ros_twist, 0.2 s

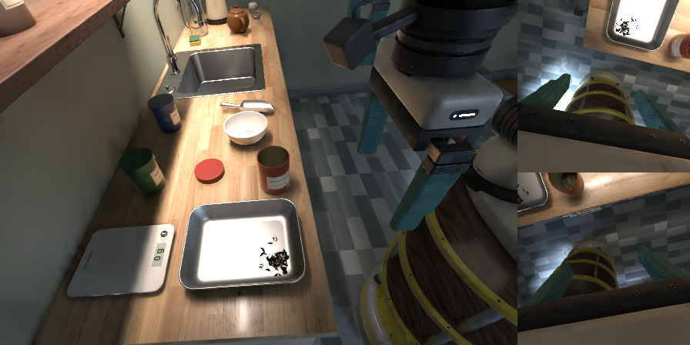R 472 -276 1255, 0 0 -100, 0 -100 0, 110. L 546 83 1243, 0 0 -100, 0 -100 0, 110. Camera 685 286 1487, 4 -68 -73, -100 3 -9

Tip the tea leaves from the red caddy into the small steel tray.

right_twist: {linear: {x: 0.028, y: 0.006, z: -0.028}, angular: {x: 0.08, y: -0.15, z: 0.13}}
right_gripper: {position: 0.110}
left_twist: {linear: {x: 0.000, y: 0.000, z: 0.000}, angular: {x: 0.00, y: 0.00, z: 0.00}}
left_gripper: {position: 0.110}
